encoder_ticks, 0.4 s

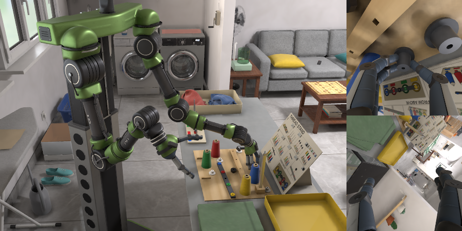R joints 6 5 138 4 -106 -76, 540 -169 1230, 62 61 -50, -20 73 65, 126, tips 0 -75 146, 12 74 147, -12 74 147. L joints 19 18 59 -37 -46 -91, 624 435 838, 36 -6 -93, 15 99 0, 21, tips 0 19 145, 12 -20 146, -12 -18 146. Torso joints 763. Base. Camera 1007 -1124 1932, -45 77 -45, 87 50 0
2118,2107,3621,2088,841,1179,126,0,-75,146,12,74,147,-12,74,147,2265,2255,2718,1624,1519,1012,21,0,19,145,12,-20,146,-12,-18,146,763,0,0,2048

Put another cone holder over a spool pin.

2118,2106,3622,2088,841,1179,126,0,-75,146,12,74,147,-12,74,147,2288,2190,2896,1674,1430,923,5,0,14,144,12,-14,145,-12,-14,145,763,0,0,2048
